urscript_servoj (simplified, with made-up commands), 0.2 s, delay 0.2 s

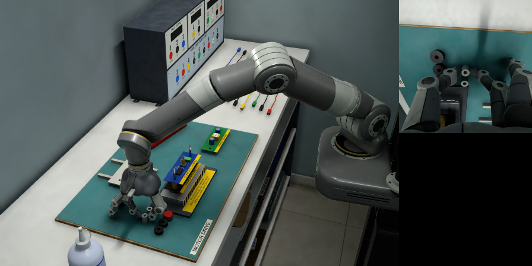R joints -41 52 -23 79 5 64 1, 643 292 36, 0 0 -100, 100 -10 0, 13, tips 0 -20 176, 30 94 176, 0 17 178, -30 94 176. Torso joints 859. Base. Camera 207 1214 992, 23 -80 -55, -96 -27 -1
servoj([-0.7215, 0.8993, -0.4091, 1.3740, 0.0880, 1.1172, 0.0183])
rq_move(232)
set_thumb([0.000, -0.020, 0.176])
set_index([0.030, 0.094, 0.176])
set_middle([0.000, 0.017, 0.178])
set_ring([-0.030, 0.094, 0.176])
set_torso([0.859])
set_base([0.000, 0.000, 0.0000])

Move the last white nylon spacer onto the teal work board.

servoj([-0.7243, 0.8854, -0.4128, 1.3735, 0.0775, 1.1334, 0.0167])
rq_move(218)
set_thumb([0.000, -0.025, 0.176])
set_index([0.030, 0.095, 0.176])
set_middle([0.000, 0.022, 0.178])
set_base([0.000, 0.000, -0.0003])
